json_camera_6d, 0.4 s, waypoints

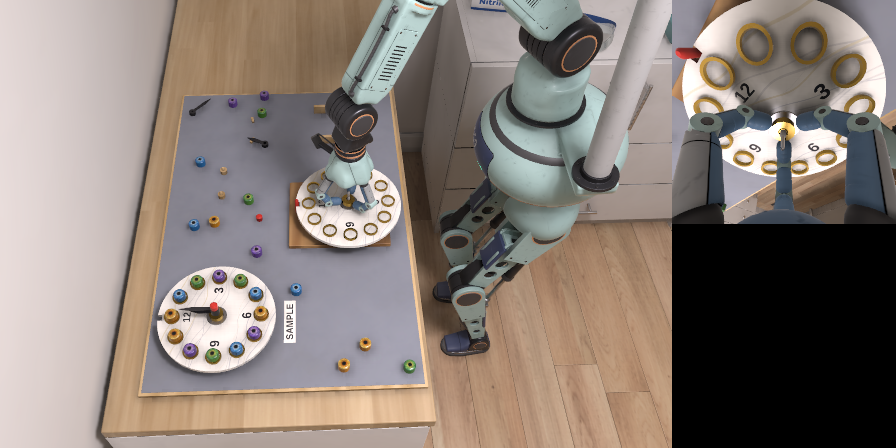R 26 -48 1365, -1 60 80, 96 -22 17, 30, tips 0 -23 132, 20 12 132, -20 12 133. Base. Camera 1126, 0 -59 -81
{"arm": {"position": [0.026, -0.048, 1.365], "rotation": [-0.279, -0.771, 0.573, 0.960, -0.220, 0.171], "gripper": 0.030, "thumb": [0.000, -0.023, 0.132], "index": [0.020, 0.012, 0.132], "middle": [-0.020, 0.012, 0.133]}, "base": [0.000, 0.000, 0.000]}

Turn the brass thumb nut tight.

{"arm": {"position": [0.026, -0.048, 1.365], "rotation": [-0.277, -0.771, 0.573, 0.961, -0.219, 0.170], "gripper": 0.014, "thumb": [0.000, -0.015, 0.130], "index": [0.010, 0.006, 0.129], "middle": [-0.009, 0.006, 0.128]}, "base": [0.000, 0.000, 0.000]}
